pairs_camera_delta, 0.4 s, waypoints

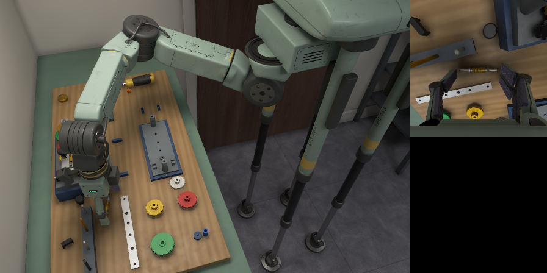R -244 168 857, -1 67 74, -3 -74 67, 87. Base. Camera 791, 1 -67 -74

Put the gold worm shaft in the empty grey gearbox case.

position x=+0 y=+4 z=+5 rotation rx=+0.0 ry=+0.3 rz=+0.4 grip=-19 | base forward=+0 left=+0 turn_left=+0.0
